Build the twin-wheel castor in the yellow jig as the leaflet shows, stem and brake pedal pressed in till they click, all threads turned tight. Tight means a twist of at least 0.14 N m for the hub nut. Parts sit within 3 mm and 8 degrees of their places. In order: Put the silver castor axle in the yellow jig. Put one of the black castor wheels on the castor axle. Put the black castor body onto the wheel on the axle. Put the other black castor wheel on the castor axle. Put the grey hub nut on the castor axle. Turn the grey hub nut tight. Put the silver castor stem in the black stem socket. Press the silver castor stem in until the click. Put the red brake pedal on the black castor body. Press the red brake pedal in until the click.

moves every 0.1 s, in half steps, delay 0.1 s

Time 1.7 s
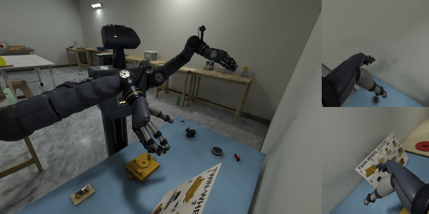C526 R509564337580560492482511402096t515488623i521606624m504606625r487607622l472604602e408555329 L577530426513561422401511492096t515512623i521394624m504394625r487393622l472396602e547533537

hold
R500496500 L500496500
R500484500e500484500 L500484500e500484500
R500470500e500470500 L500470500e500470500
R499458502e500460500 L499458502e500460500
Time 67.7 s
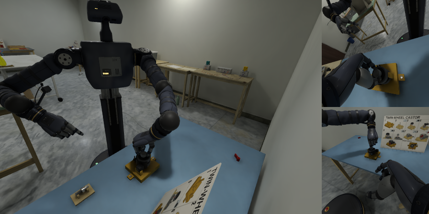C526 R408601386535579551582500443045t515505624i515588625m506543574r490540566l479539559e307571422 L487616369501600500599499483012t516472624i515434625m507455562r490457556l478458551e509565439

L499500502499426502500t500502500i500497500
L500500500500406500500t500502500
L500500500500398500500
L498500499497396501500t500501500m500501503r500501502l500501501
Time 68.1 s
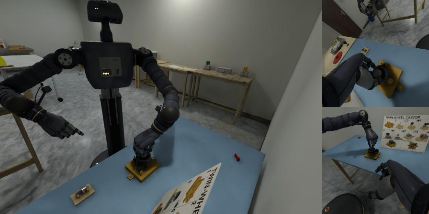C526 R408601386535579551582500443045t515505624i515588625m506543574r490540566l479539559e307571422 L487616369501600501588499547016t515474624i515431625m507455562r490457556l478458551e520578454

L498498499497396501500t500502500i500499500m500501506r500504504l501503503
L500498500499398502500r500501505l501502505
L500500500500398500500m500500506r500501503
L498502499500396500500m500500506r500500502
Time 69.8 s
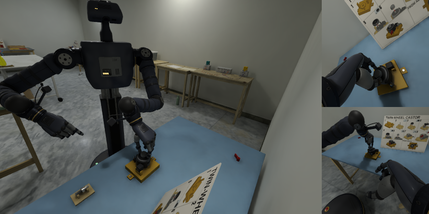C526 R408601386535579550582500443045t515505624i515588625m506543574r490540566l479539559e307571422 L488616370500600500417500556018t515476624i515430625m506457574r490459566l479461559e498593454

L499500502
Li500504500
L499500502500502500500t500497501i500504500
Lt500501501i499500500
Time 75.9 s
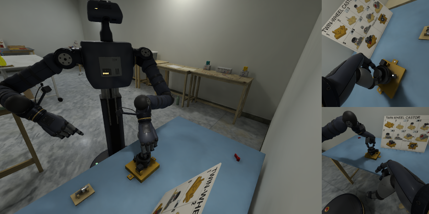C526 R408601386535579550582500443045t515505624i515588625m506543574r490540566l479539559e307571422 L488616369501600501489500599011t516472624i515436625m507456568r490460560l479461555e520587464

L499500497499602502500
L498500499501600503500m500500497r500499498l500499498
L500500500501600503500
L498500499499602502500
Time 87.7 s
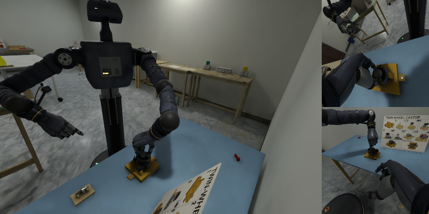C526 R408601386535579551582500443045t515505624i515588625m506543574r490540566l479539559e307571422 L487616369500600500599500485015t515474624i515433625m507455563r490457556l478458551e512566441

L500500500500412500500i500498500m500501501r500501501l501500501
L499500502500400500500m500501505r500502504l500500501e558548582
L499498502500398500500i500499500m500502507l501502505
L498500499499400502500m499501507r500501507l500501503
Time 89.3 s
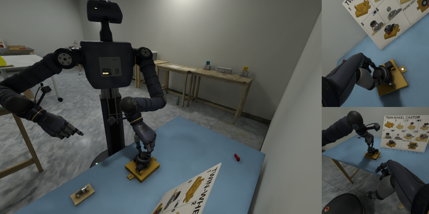C526 R408601386535579551582500443045t515505624i515588625m506543574r490540566l479539559e307571422 L487616370499600499418500557018t515476624i515430626m506456574r490459566l479461560e501591454

hold
L498500499i500502500
Lt500495500i500506500
L500500500500502500500
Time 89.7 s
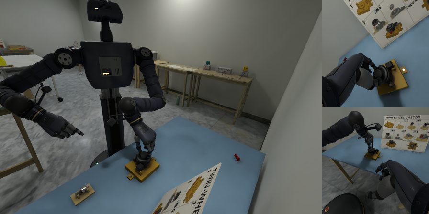C526 R408601386535579550582500443045t515505624i515588625m506543574r490540566l479539559e307571422 L487616370500600500418500557017t515476624i515431626m506456574r490459566l479461560e501591454

Li500506500
Lt500499500i500503499
Lt501495499i501507498m500500499r500500499l500500499
L500500500500504500500t501489497i502511497m500500497r500500497l500500497
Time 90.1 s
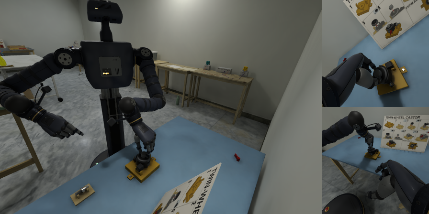C526 R408601386535579550582500443045t515505624i515588625m506543574r490540566l479539559e307571422 L488616370500600500418500557013t515473625i515435626m506456574r490459566l479461559e501591454

L500500500500524500500t501486496i502512496l501500497
L502500501500548500500m500500497r500500497
L504500500500574500500i502513496m500500497r500500497l501499497
L503500499500594500500m500500497e575486543
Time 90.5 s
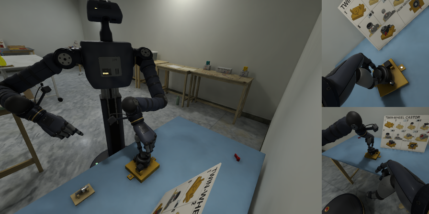C526 R408601386535579551582500443045t515505624i515588625m506543574r490540566l479539559e307571422 L488616370501600500436500577010t516471624i515436625m506456571r490459562l479461556e509591459

L503498499501604503500m500500497r500500497l500500498
L501498498501604503500m500500497r500500497l500500498
L499500497499602502500
L498500499499600502500m500500497r500499498l500499498
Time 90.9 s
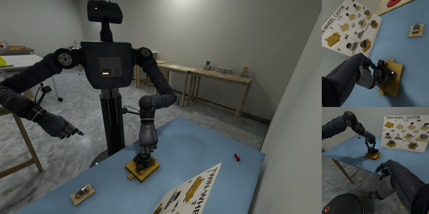C526 R408601386535579550582500443045t515505624i515588625m506543574r490540566l479539559e307571422 L488617369501600501508499600010t516471624i516436625m507456567r491460559l479460553e523585465

L498498499499600502500
L499500497499600502500
L499500497501602503500t499488497m500499498r499499499l500499499
L498500499502604501500
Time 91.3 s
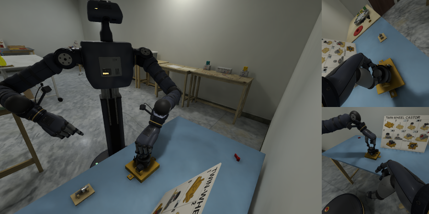C526 R408601386535579550582500443045t515505624i515588625m506543574r490540566l479539559e307571422 L488617369501600500574499567010t516471624i516436625m507456564r491459557l479459552e524577457

L497500501500604500500
L496500503502604501500r500499499
L498498504502590501500
L500498504502568501500
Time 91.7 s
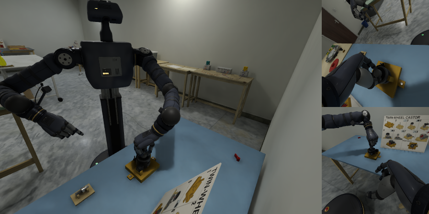C526 R408601386535579550582500443045t515505624i515588625m506543574r490540566l479539559e307571422 L487617369500600500600500496011t516471624i515436625m507455563r490458556l478459551e512566440

L501498503500540500500
L501498503500516500500
hold
hold
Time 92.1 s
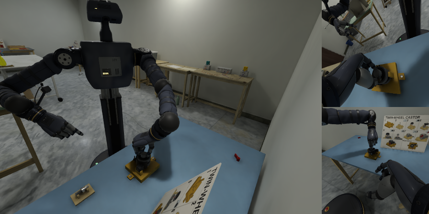C526 R408601386535579550582500443045t515505624i515588625m506543574r490540566l479539559e307571422 L487617369499600499596501471011t515471624i515436625m507455563r490457556l478459551e506561436

L500498500t500489497i501511497
L500498500501496498500t500496499i500505499
L499498502501476498500t500501500i500499500
L499498502500452500500t500502500i500498500
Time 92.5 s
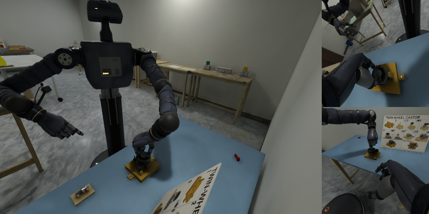C526 R408601386535579551582500443045t515505624i515588625m506543574r490540566l479539559e307571422 L487616369500600500597500474012t515472624i515436625m507455563r490457556l478459551e509563438

L501500503500426500500t500503500i500497500
L501500503500408500500t500503500i500497500
L499500502499402502500m500500501r500500501e557548583
L498500499497400501500i500498500m500501505r500502503l501502503
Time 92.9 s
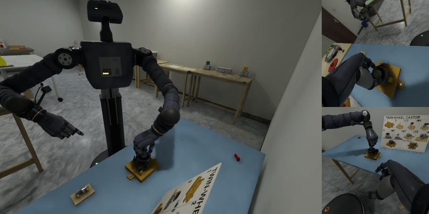C526 R408601386535579551582500443045t515505624i515588625m506543574r490540566l479539559e307571422 L487616370501600501594499533017t515475624i515432625m507455563r490457556l478459551e522574453

L498500499500400500500m500502507r500502506l500502505
L500500500499402502500m500501507r500501504l500501504
L500500500497404501500m500500506l500500502
L498500499500404500500r500500502l500500502
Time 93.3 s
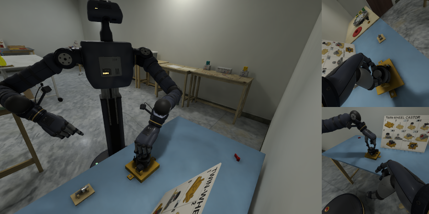C526 R408601386535579551582500443045t515505624i515588625m506543574r490540566l479539559e307571422 L487616369500600500547500588018t515476624i515430625m507457570r490459561l478460555e526581464

L501500498500402500500
L501500498500400500500m499500501r500500502
L500502500500398500500r500500502l501500502
L500502500501400498500m500500501r500500502
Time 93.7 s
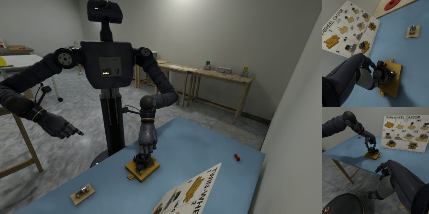C526 R408601386535579551582500443045t515505624i515588625m506543574r490540566l479539559e307571422 L487616369499600499474500597018t515476624i515430625m506457573r490459563l478461557e516588462

L501500503503414499500r500500502
L501500503503434499500l500500501
L501502503504460497500
hold
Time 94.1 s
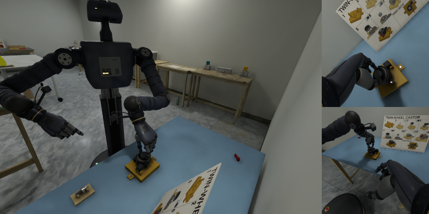C526 R408601386535579550582500443045t515505624i515588625m506543574r490540566l479539559e307571422 L487616369499600499425500567018t515476624i515430625m506457574r490459566l479461559e505590455

hold
L499500502500500500500
hold
Lt500498500i500502500
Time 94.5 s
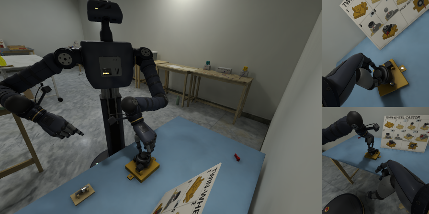C526 R408601386535579550582500443045t515505624i515588625m506543574r490540566l479539559e307571422 L487616370500600500423500564018t515476624i515430625m506457574r490459566l479461559e505590455

Lt500495500i500505500
L500502500
Lt500496500i500505500
L500500500500502500500t500499500i500502500
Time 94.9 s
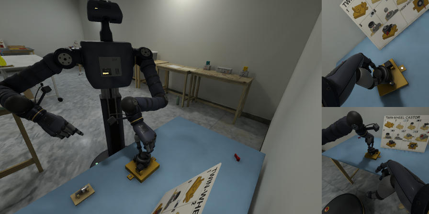C526 R408601386535579550582500443045t515505624i515588625m506543574r490540566l479539559e307571422 L487616370500600500423500564013t515473624i515434626m506457574r490459566l479461559e505590455

Lt501494498i501507498m500500499r500500499l500500499
L500500500500502500500t501489497i501511497m500500497r500500497l501500497
L502500501500518500500t502487496i502512496
L502500501500540500500t501487497i502512497m500500497r500500497l501499497
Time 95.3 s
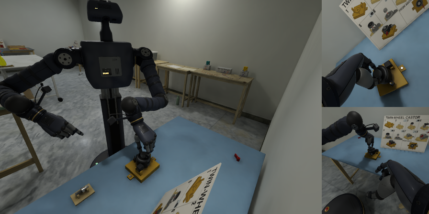C526 R408601386535579551582500443045t515505624i515588625m506543574r490540566l479539559e307571422 L487616370500600500425500567011t515472624i515435625m507457572r490459564l479461557e506590456

L502500501500566500500m500500497r500500497
L503500499500588500500m500500497l500500498e569482537
L503500499502598501500i501513496m500500497r500500497l500500498
L501500498501600503500
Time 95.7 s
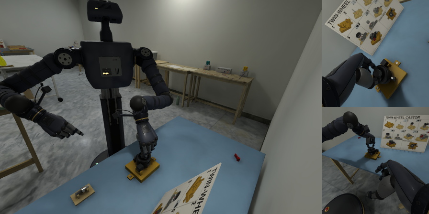C526 R408601386535579550582500443045t515505624i515588625m506543574r490540566l479539559e307571422 L488617369501600501471500596010t516471624i516435625m507456568r490459561l479460554e519587463

L499500497499600502500i502513496m500500497r500499497l500499498
L498500499499598502500
L500500500501596503500m500500497l500499498
L498500499501596503500t499488497m500499498r499499498
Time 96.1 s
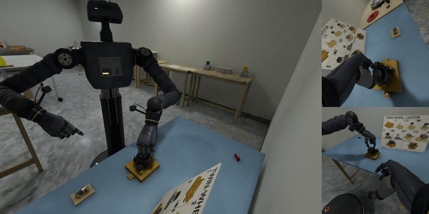C526 R408601386535579550582500443045t515505624i515588625m506543574r490540566l479539559e307571422 L487617369501600501544499590010t516471624i515436625m507456565r490459557l479459552e526579463

L498500499499596502500
L498500499499598502500
L498500499500600500500
L497500501500602500500
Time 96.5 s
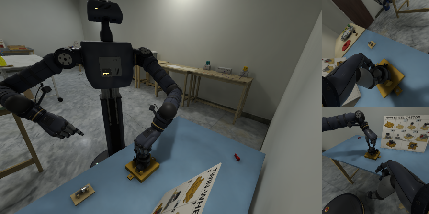C526 R408601386535579550582500443045t515505624i515588625m506543574r490540566l479539559e307571422 L487617369500600500593500536010t515471624i515436625m507455563r490458556l478459551e520571450

L497500501502590501500
L499498502502570501500
L501498503500544500500
L501498503499518497500
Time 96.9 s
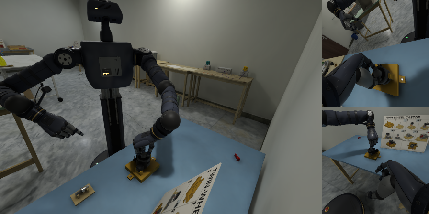C526 R408601386535579551582500443045t515505624i515588625m506543574r490540566l479539559e307571422 L487617369499600500597501477011t515471624i515436625m507455563r490458556l478459551e508562437

hold
hold
hold
Lt500494499i501506499
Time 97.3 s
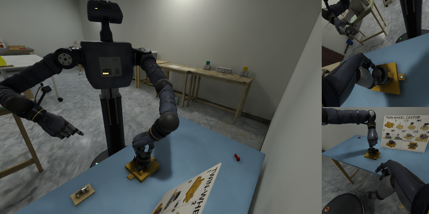C526 R408601386535579550582500443045t515505624i515588625m506543574r490540566l479539559e307571422 L487617369500600500596500473011t515471624i515436625m507455563r490458556l478459551e507562436

L500498500500496500500t500499500i500500501
L499498502500478500500t500501500i500499500
L499500502500452500500t500502499i500498499
L501502503500426500500t500504500i500497499
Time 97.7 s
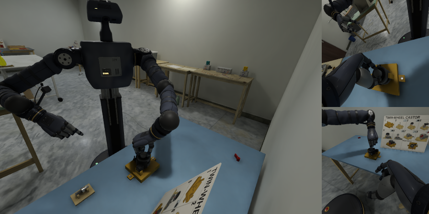C526 R408601386535579551582500443045t515505624i515588625m506543574r490540566l479539559e307571422 L487616369501600500600499491014t515474624i515434625m507455563r490458556l478459551e513566441

L501500503500408500500t500503500
L499500502499400502500i500498500m500500502r500501501l500501501e558544582
L500500500499398502500i500499500m500501505r500503503l501502503
L497500501499400502500i500499500m500501507r500501506l501502505e524540561
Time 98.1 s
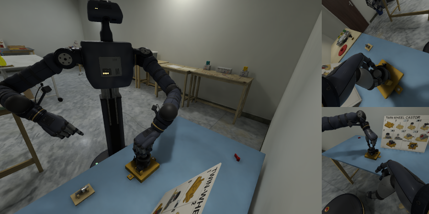C526 R408601386535579550582500443045t515505624i515588625m506543574r490540566l479539559e307571422 L487616370501600501580499560018t515476624i515431625m507456566r490459557l478460552e525575458

L498500499500402500500m499501507r500500505e499548547
L501500498500402500500m500500502r500500503
L501500498498400499500m500500502r500500502l500500502
L498502499498398499500m500500502r500500502
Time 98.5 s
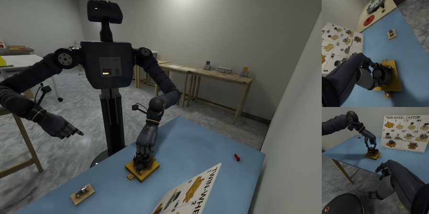C526 R408601386535579551582500443045t515505624i515588625m506543574r490540566l479539559e307571422 L487616369500600500517500599018t515476624i515430625m507457571r490460563l479461557e523584465

L498500499500396500500r500500502l500500502
L501500498501396498500m500499502r500500502
L503500499501400498500r500500502l500500502e435512456
L501502503503416499500
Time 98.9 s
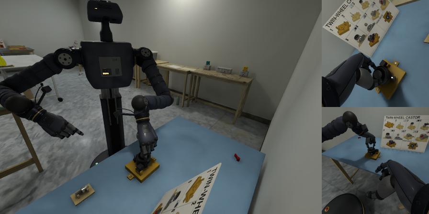C526 R408601386535579550582500443045t515505624i515588625m506543574r490540566l479539559e307571422 L487616369499600499443500582018t515476624i515430625m507456574r490460565l478461559e511590459

L500502504503436499500
L500502504504462497500
Ll501500500
L500500500501498498500
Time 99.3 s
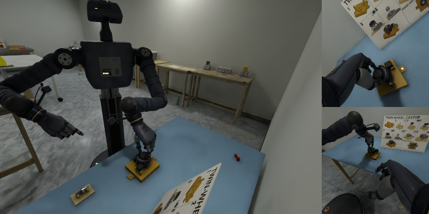C526 R408601386535579550582500443045t515505624i515588625m506543574r490540566l479539559e307571422 L487616370500600500421500561018t515476624i515430625m507456574r490460566l478461560e503590455

hold
Lt500497500i500502500
Lt500495500i500504500
Lt500495500
L500502500500502500500t500495500i500504500
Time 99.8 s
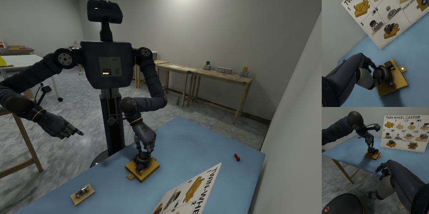C526 R408601386535579550582500443045t515505624i515588625m506543574r490540566l479539559e307571422 L487616370500600500421500561014t515473624i515433625m507456574r490460566l479461560e503590454

Lt500499500i500501500
Lt501495499i501505499m500500499r500500499l500500499
L500500500500504500500t501490497i501510497m500500497r500500497l500500497
L502500501500520500500t501487496i501512496l501500497
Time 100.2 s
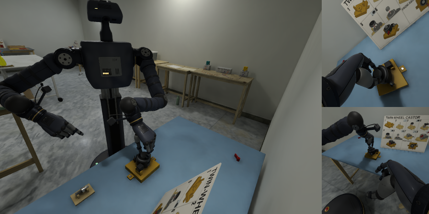C526 R408601386535579550582500443045t515505624i515588625m506543574r490540566l479539559e307571422 L487616370500600500422500562012t515472624i515434625m507456573r490460565l479461559e504590455

L502500501500542500500t501488497m500500497r500500497
L503500499500570500500t501488497i502512497m500500497r500500497l501499497e559490534
L503500499502590501500m500500497
L503500499501598503500m500500497r500500497l500500498
